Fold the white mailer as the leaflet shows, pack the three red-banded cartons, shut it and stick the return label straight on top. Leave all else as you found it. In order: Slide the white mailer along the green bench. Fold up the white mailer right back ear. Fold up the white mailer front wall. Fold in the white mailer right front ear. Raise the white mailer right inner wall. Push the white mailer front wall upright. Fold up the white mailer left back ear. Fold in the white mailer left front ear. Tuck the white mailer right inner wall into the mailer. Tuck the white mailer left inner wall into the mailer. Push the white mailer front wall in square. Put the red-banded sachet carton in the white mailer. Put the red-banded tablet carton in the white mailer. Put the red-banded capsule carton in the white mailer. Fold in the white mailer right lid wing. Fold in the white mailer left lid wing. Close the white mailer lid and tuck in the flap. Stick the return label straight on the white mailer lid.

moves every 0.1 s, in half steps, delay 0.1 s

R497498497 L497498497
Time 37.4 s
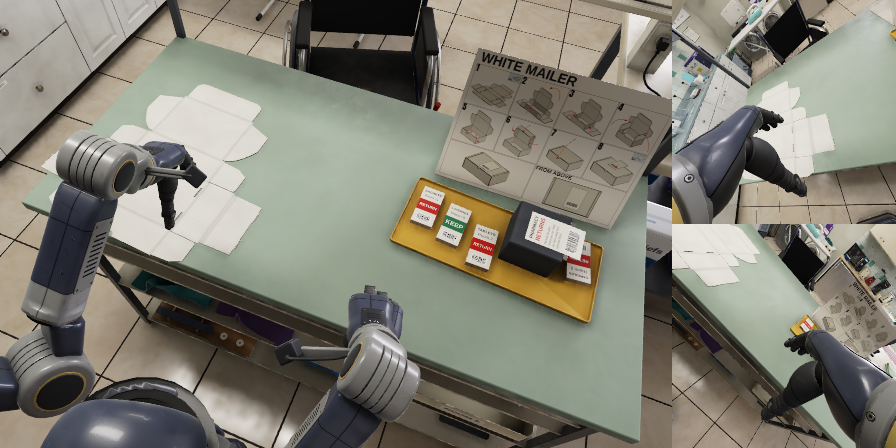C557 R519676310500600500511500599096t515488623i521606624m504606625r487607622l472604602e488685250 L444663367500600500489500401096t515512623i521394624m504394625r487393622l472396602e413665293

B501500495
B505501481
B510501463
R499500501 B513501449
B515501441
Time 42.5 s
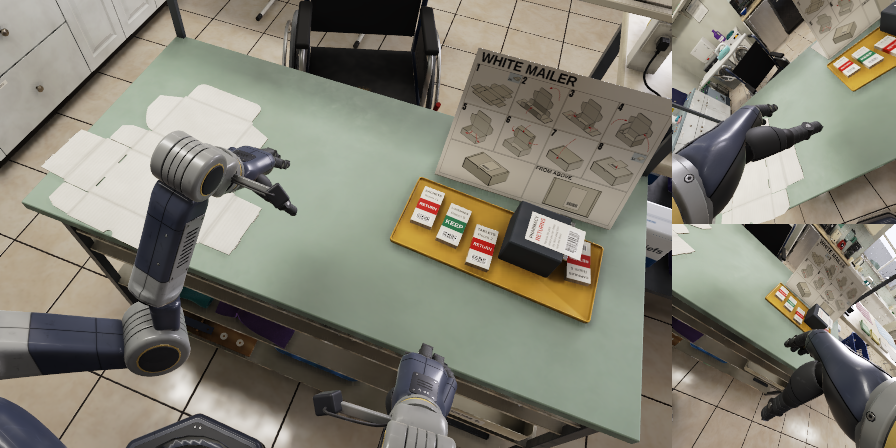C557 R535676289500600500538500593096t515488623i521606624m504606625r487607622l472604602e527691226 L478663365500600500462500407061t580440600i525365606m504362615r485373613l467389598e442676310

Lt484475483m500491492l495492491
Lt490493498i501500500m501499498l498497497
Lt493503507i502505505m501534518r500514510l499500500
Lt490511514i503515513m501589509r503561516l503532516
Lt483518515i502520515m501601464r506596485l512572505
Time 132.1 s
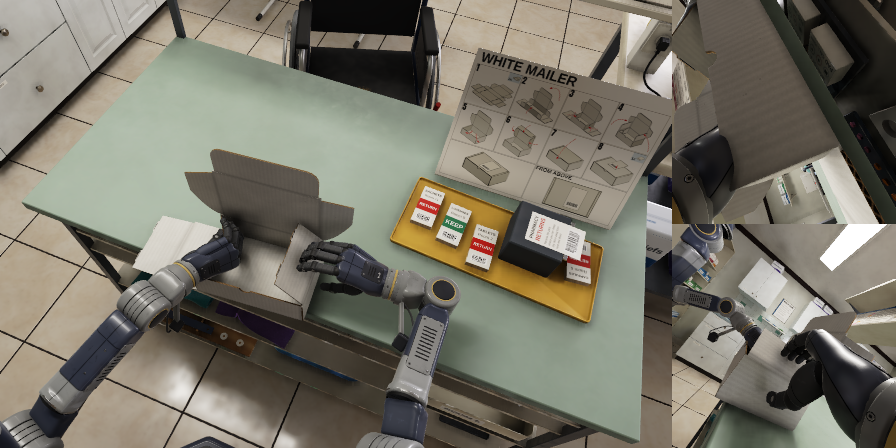C557 R501705351423559524443420517062t515508624i520585625m504584625r488586622l472588610e532694267 L454714378494533594400501493000t514461623i521449625m502449625r488450621l473451609e382721277

R477506506489498466500m500502501e520480497
R484506504490500465500i500499500e521478499
R486506506490500465500
R486508506490500465500
R486508506490500465500
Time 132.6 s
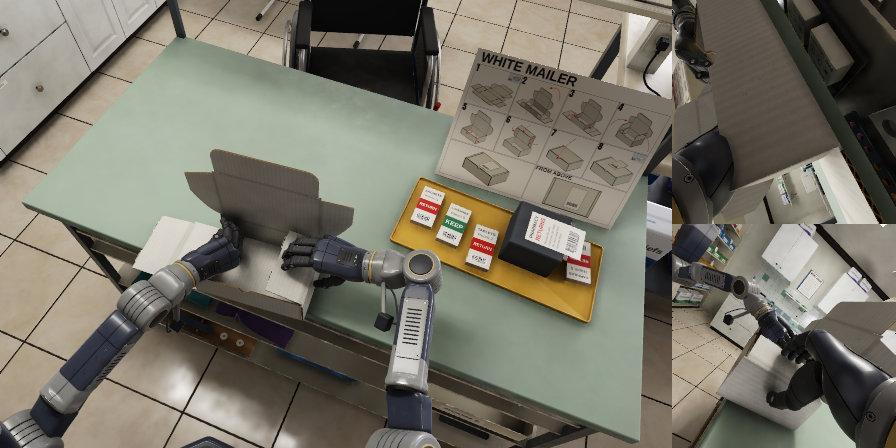C557 R496707353444582516421442522063t515508624i521585625m504586625r488586622l472588610e536688268 L454714378494533594400501493000t514461623i521449625m502449625r488450621l473451609e382721277

R487508504490500465500
R487510504490500467500t500503500i501497500m500497500r500497500l500497500
R492510503492500475500t500513500i500494500
R497510500494500483500t500508500i500497500m500498500r500495500l500496499e508480506
R500510500496500487500t500507500i500497500m500497500r500495500l500496499
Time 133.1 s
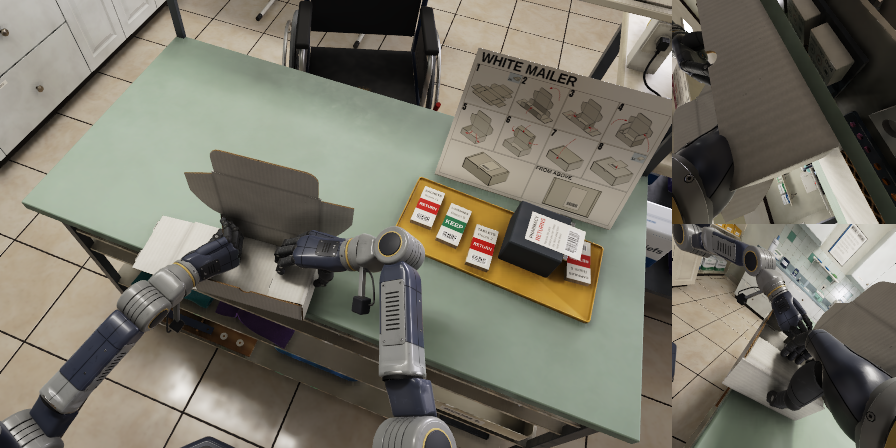C557 R495710353471595508408470525059t515510625i521583625m504585625r488584622l472585610e539681271 L454714378494533594400501493000t514461623i521449625m502449625r488450621l473451609e382721277

R500510500497500489500i500496500m500496500
R500510500497500489500i500494500m500495500r500496500l500497500
R501510499497500486500t500505500
R500512500496500484500t500505499i500494499m500496499r500497500l500497500
R501514501493500482500t500505499i500494499m500496499r500497499l500497500
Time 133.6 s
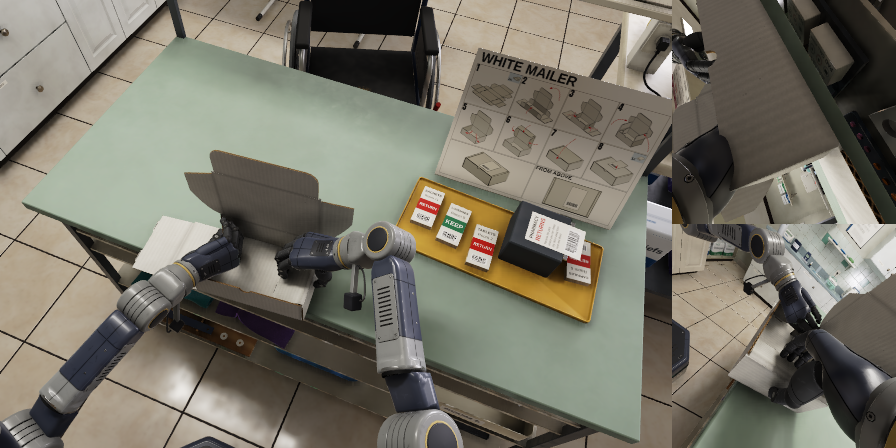C557 R496712353483598505405483526051t515515625i521581626m504582625r488578622l472580609e540678273 L454714378494533594400501493000t514461623i521449625m502449625r488450621l473451609e382721277

R500516500494500480500t500505499i500493499m500495499r500496500l500497500
R501516499496500482500i500494500m500497500l500497500
R503512500496500487500t500503500i500495500m500498500r500497500l500497500
R503508500497500492500t500504500m500498501r500497500l500497500
R504508499497500494500t500504500m500498500r500497500l500497500
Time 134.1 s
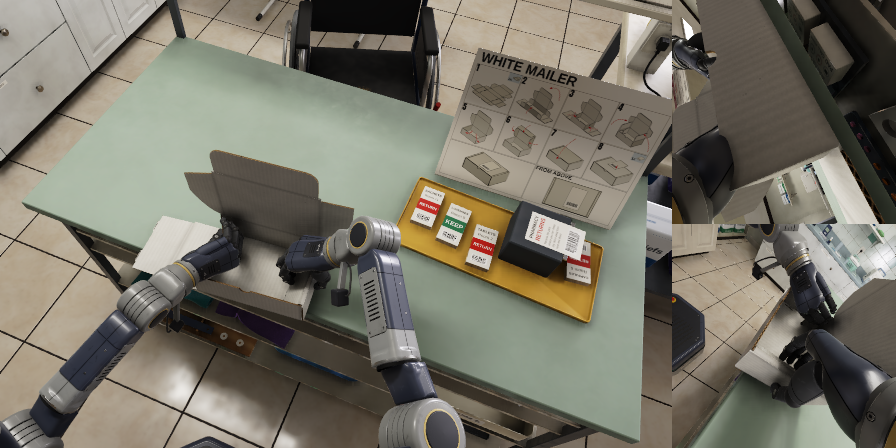C557 R497716352499600500404499527039t515521624i521574625m504577624r488573622l472575609e540675275 L454714378494533594400501493000t514461623i521449625m502449625r488450621l473451609e382721277

R504506499499500496500t500504500i500497500m500497500r500497500
R504506499t500503500i500496500m500497500r500498500l500497500
R507506499t500503499m500497500
R508506497500500503500t500503499i500496500m500497500r500498500l500497500
R508506497501500504500t500503500
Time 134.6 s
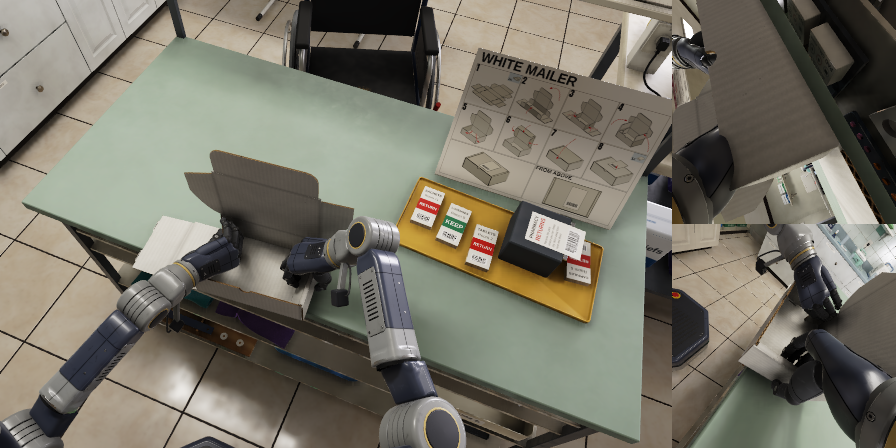C557 R499717352502600499404502527030t515527624i521571625m504572625r488570622l472571609e540675275 L454714378494533594400501493000t514461623i521449625m502449625r488450621l473451609e382721277

R507504499t500503500i500496500m500498500l501498500
Rt500504500i500495500m500498500r500498499l501498500
Rt500506499i500494499m500497500l500497500
Rt500506499i500493499m500496500
Rt500507498i500493498m500496499l500497500
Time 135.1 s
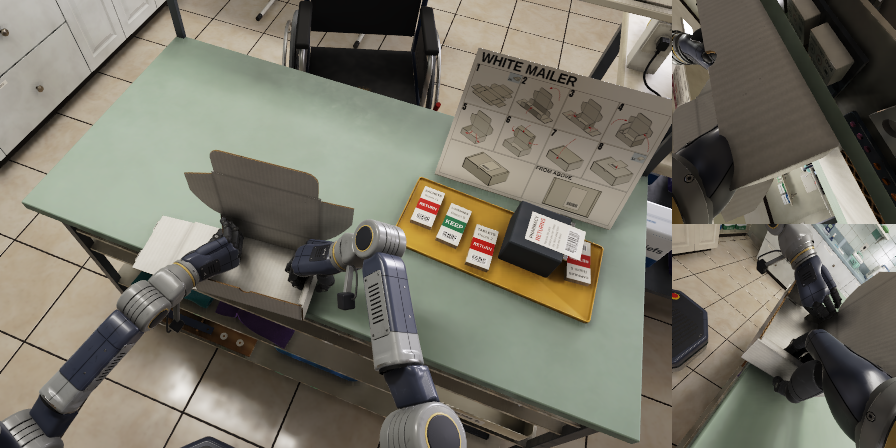C557 R500718351500600500404500527021t516532623i521567625m504569625r488568621l473567609e541676274 L454714378494533594400501493000t514461623i521449625m502449625r488450621l473451609e382721277

Rt501506498i500493498m500496499l500497500
Rt501507498i500493498m500496499
Ri500493499
Rt501508498i499493499r500499500l500499500
Rt501509497i499493498m500497500l500498500
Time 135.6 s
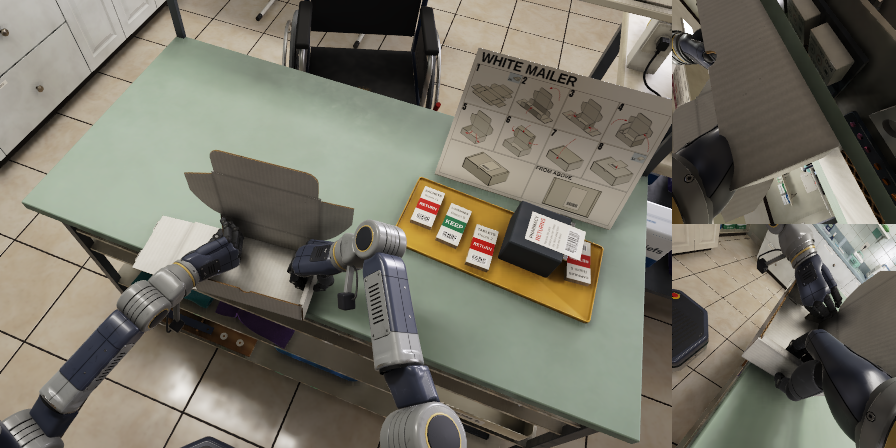C557 R500718351500600500404500527010t516538622i521562624m504563624r488567621l472563609e541676274 L454714378494533594400501493000t514461623i521449625m502449625r488450621l473451609e382721277

Rt501511497i499493498m500497500
Rt501512496i500493498m500497500r500499500l500498500
Rt501513495i500493498m500497499l500498500
Rt501514494i500491497m500496499r500499500l500498500
Rt501516494r500498500
R494496500t501517493i500490497m500496499
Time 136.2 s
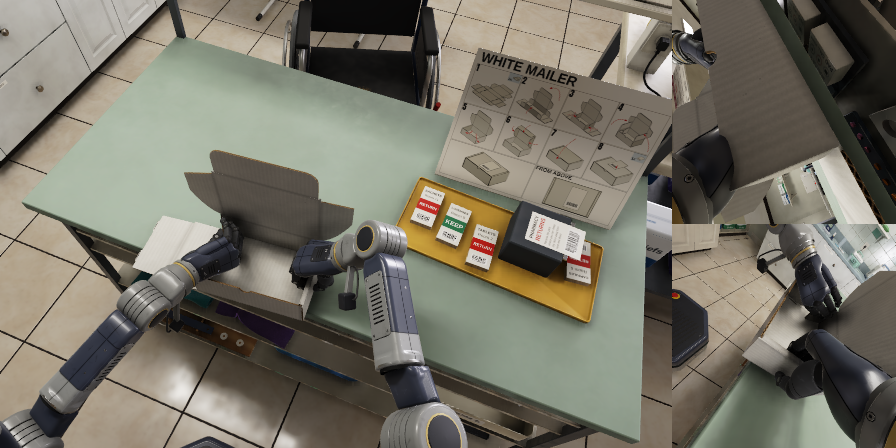C557 R501718351500600500404500527005t516540622i521559624m504560624r488565621l472560609e541676274 L454714378494533594400501493000t514461623i521449625m502449625r488450621l473451609e382721277

Rt502518492i499489496m500495498r500498500l501499500
R494494503t502520491i499488496r500498500l501498500
R494494503t502521491m500494498l500498500
R496494501t502522490i500487496r500498500l500499500
R496496501t503523489i500486495m500493498r500498500l500499500
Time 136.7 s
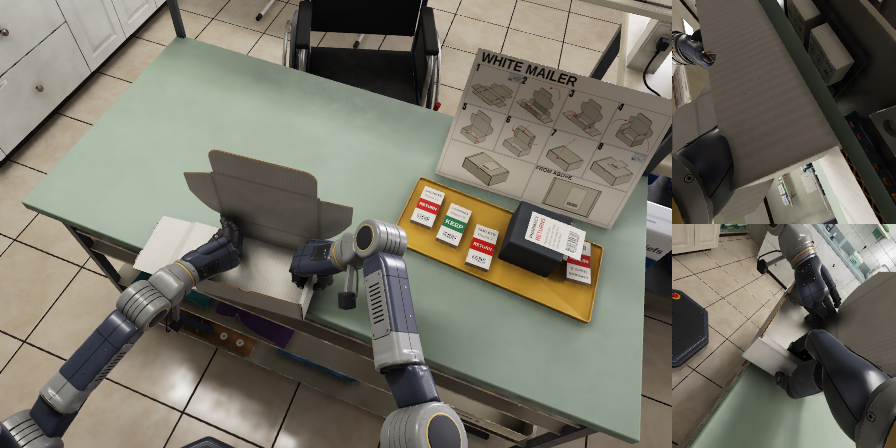C557 R501717351500600500404500527004t516540622i521559625m504559624r488562621l472559609e541675274 L454714378494533594400501493000t514461623i521449625m502449625r488450621l473451609e382721277

Rt503525488i499485494m501492497r500498499l500498500
Rt503526488i499484494r500497499
Rt503527486m501492496
Rt503528485i499483493m500491496l501497499
Rt503529485 L499500501500500500500
Rt503530484i498482493 L499504501
Rt504531483i499482492 L500508500504502499500t504473487i499517492m503508496r500503499
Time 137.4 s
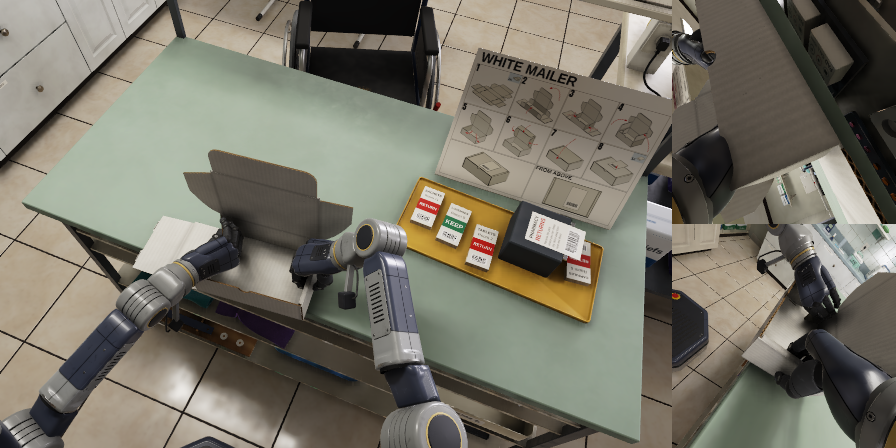C557 R500717351500600500404500527004t516540623i521558625m504558625r488559620l472558609e541675274 L454714378494535594400500493000t514460623i521449625m502449625r488451621l473451609e382721278

Rt504532482m501491496 L500510497t501490497i499506498m501502499r500501500
L500508497t500501500i501499500m499499500r500499500l500499500
Rt504534481i499481491m500490495r500498500 Lt500502500i501498500m499498500r500498500l500497500
Lt500503499i501497499m499497499r500496500l500496500
Lt500503500i500496500m499496500r500495500l500495500
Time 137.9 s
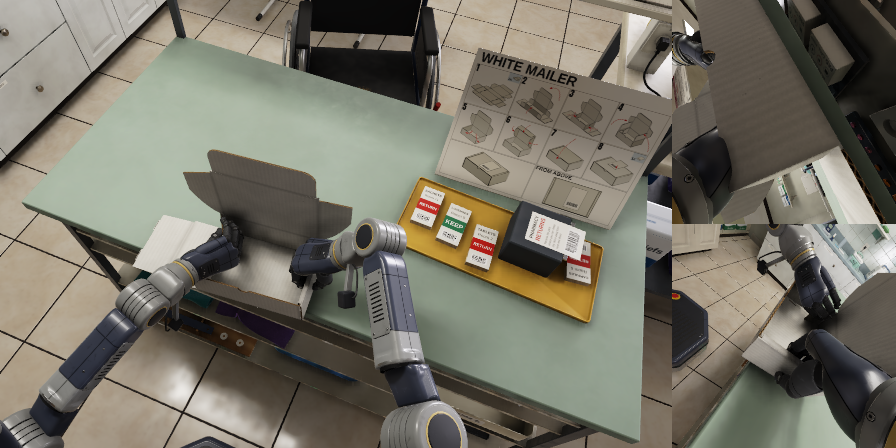C557 R500717352500600500404500527003t516540623i523558625m504558625r488559620l472558609e541675274 L454714379495533594400501494001t514463624i520447626m502448625r488449621l473450609e382721277

Lt501510500i500489500m500489500r500490500l500485500
Lt501511501i500490500m502490500r500492500
Lt501507501m502493500l499490500
Lt501502500m502497500r500495500l500497500
L499502501t501499500l500499500
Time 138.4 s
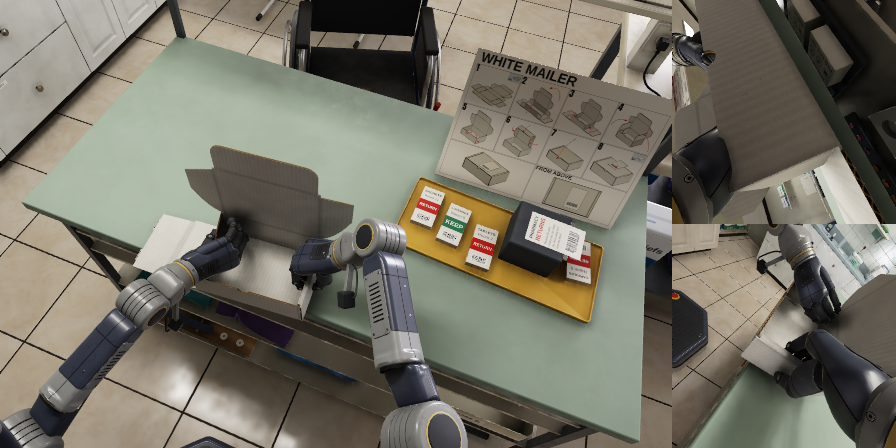C557 R500717352500600500404500527003t517540623i525557625m503558624r488558620l473557609e541675274 L454714378495534594400501494024t514475624i521436625m503436625r488439621l473434609e382721277

L499480501
Rt502535480i495480491r501498499l499499500 L500456500
L499442499
L500442497500500500500t500506500i500494500m500494500r500493500l500493500
Rt500535480i490480490r500498500l500498499 L503462494487502501500t500516500i500485500m500486500r500485500l500487500
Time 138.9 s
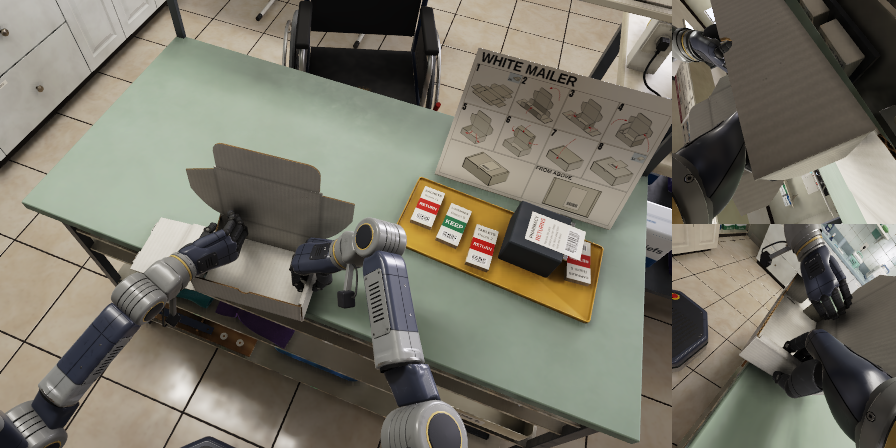C557 R500717352500600500404500527003t519539623i530556625m503557624r488558620l473558609e541675274 L454706379495533594400501494024t515474624i521435625m504435625r487435621l473433609e383721281

L507484490472506503500t500522500i500478500m500482501r500478500l499479499
L506492489466508503500t500519500i500480500m500481500r500481500l500481498
L507494487465510504500t500510500m500486500r500488500
Ri498479490m502490495r500497499l501500500 L507494487465510504500
L509494489465508504500r500498500l500499500
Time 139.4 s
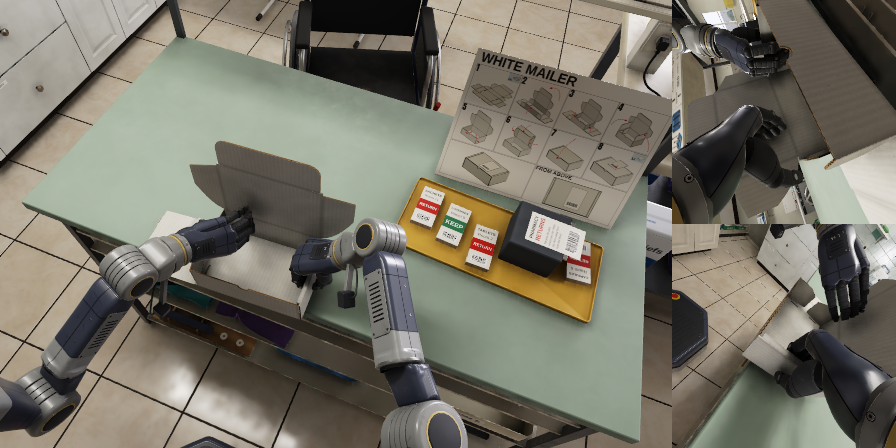C557 R500717352500600500404500527003t516540623i522558625m503558624r488558621l472557609e541675274 L456701376499554584400498500072t515498624i521410625m504411625r487410622l472408608e385718297

Ri500480491 L509496489466508503500
Ri503481492 L509494489466508503500
L509494489465508504500
L507494490465508504500
L507496490466510503500
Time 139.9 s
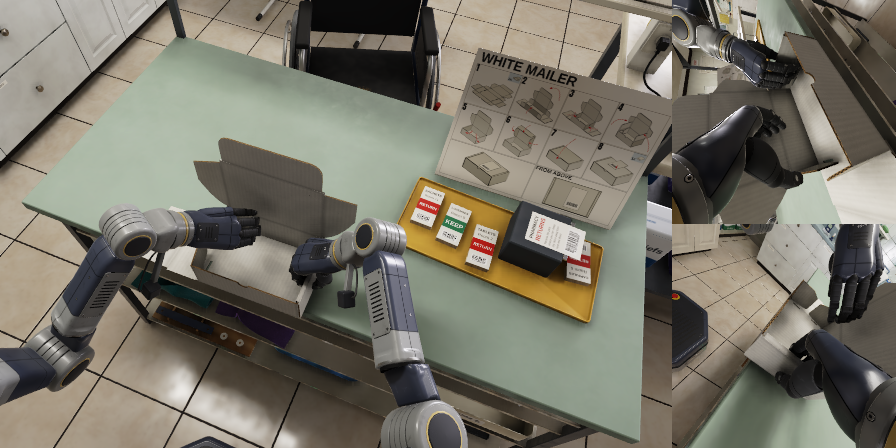C557 R500717352500600500404500527003t515540622i518558625m505558624r488557621l473557609e541675274 L459701372502579561401496509075t515498624i521409625m504408625r487408622l472407608e389711313

L509496489465510501500
L509496489465508504500
L509496492465508504500
L509498492466508503500
L510502490466508503500
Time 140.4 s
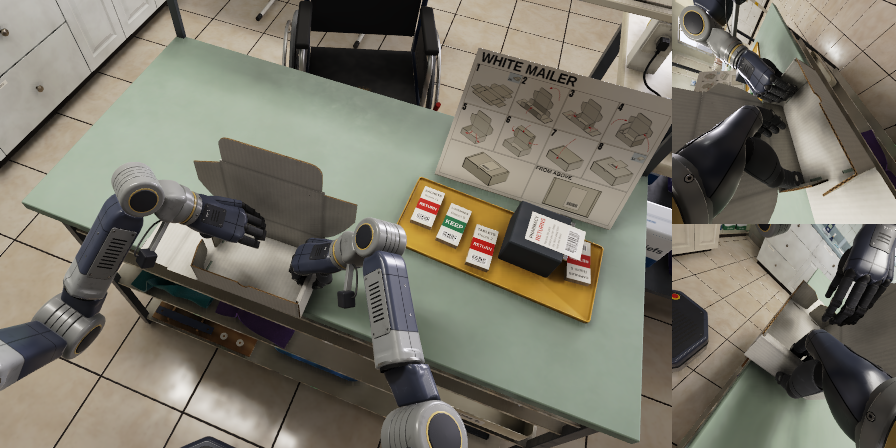C557 R500717352500600500404500527003t514540622i517558625m505558624r488557621l473557609e541675274 L462701369504595531402497519075t515498624i521409625m504408625r487408622l472407608e394703324

L510508490466508503500
L507516490467508504500
L504538493477506503500
L503562494489504500500
L500574497494500500500
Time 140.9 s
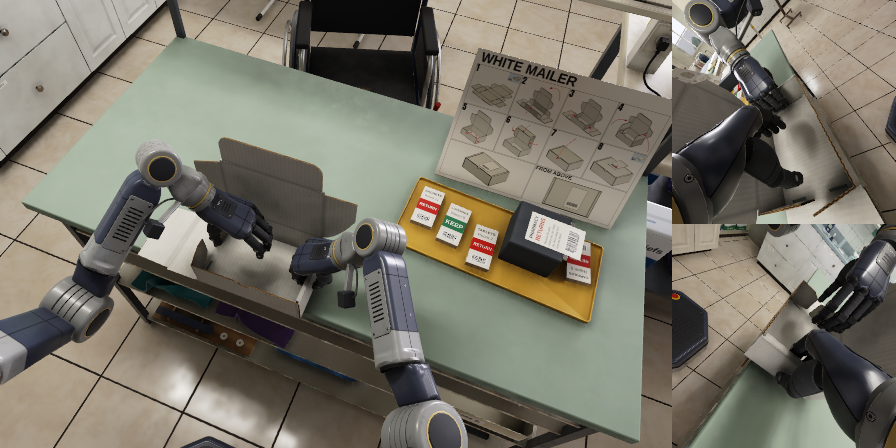C557 R500717352500600500404500527003t514540622i517558625m505558624r488557621l473557609e541675274 L464706366502600502404501527075t515498624i521409625m504408625r487408622l472407608e398698328

L499572499
L499558499
L499538499
L497520497
hold
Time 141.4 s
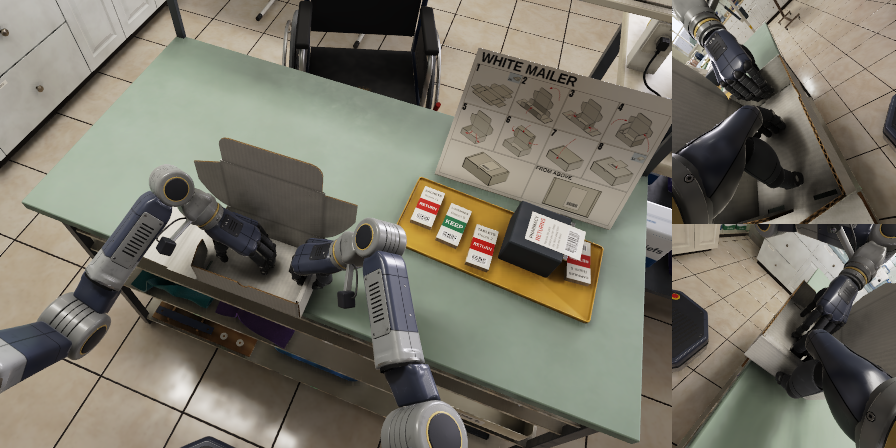C557 R500717352500600500404500527003t514540622i517558625m505558624r488557621l473557609e541675274 L465721365502600500404502527076t516499624i521409625m504408625r487408622l472407608e396703323

Lt500498500
Lm500500501
hold
Ri503479491 L496524499
L496528499t499497501
L496532499
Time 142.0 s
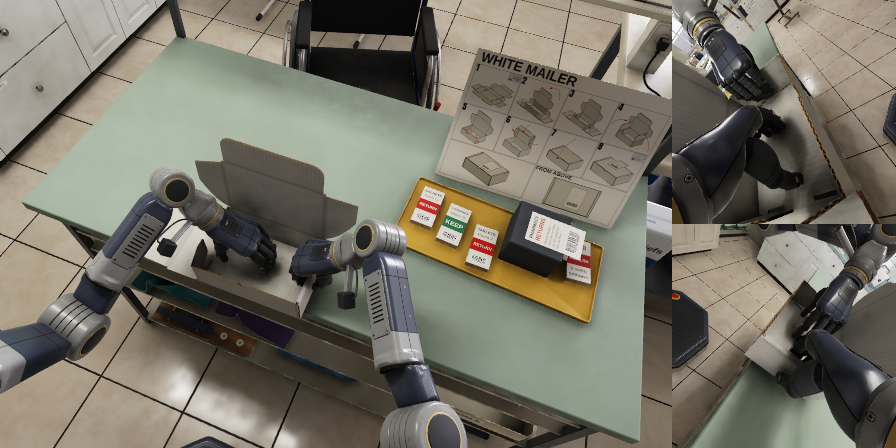C557 R500718351500600500404500527003t514540622i517558625m505558624r488557621l473557609e541675274 L465721365502600501404502527076t516500624i521409625m504408625r487408622l472407608e396703323

L494534500t499496501
Lm500499501
Lt499495501
L493534499
Lt498494501
R499500501 Lm499498502
hold
Lt498494501
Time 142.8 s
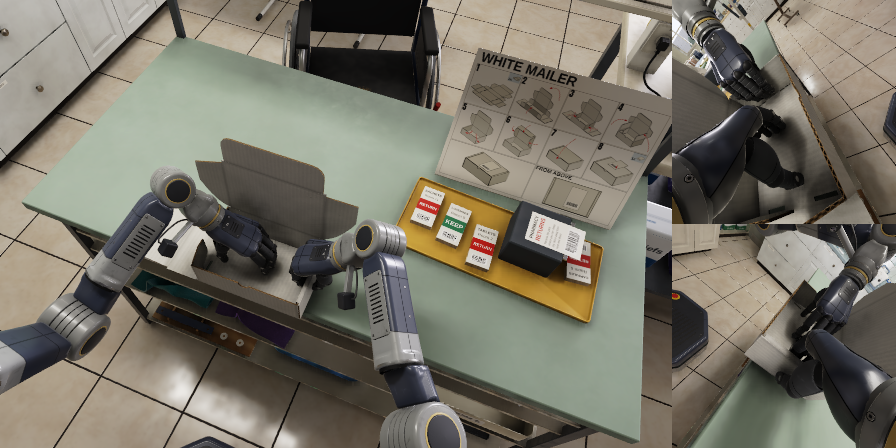C557 R500718351500600500404500527003t514540622i518558625m505558624r488557621l473557609e541676274 L465721365501600501404501527076t516500624i521408625m505409625r487408622l472407608e396703323

Lt498493501
R499500501
Lm499498501
hold
Lt498493500
Rt505533482m500491496
Rt502517493i502490496m500495498r500499500 L494536500t498492500
Rt500499500i500501500m501500500r500501500
Rt500499500i499502500m500502500r500502500l500502500 Lm498498502
Rt500498500i499503500m500503500r500503500l500503500 L496536499t497492501
Rt500497500i499503500m500504500r500504500l500505500
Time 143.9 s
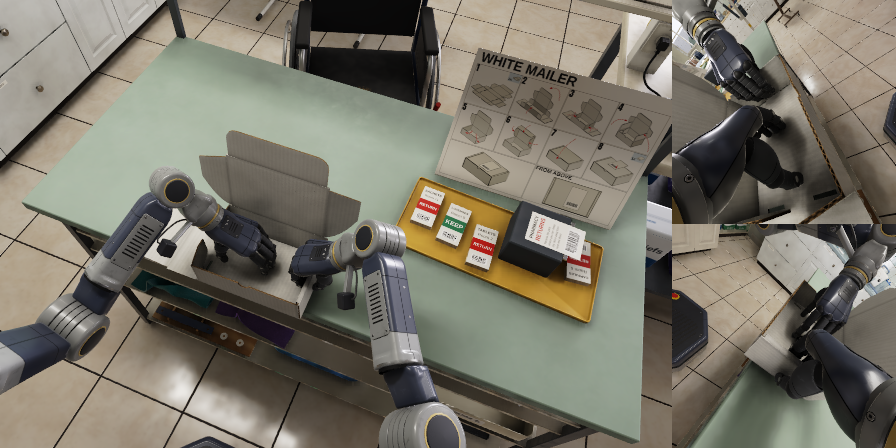C557 R500718351500600500404500527007t514538623i518560625m505559625r488558621l473557609e540676274 L465721365502600501404501527076t515499624i521408625m504408625r487408622l472407608e396703323

hold
Rr500501500l500502500 Lt498492501
Rm500498499
R501500504508502500500 Lt498491501
R504498507523506500500
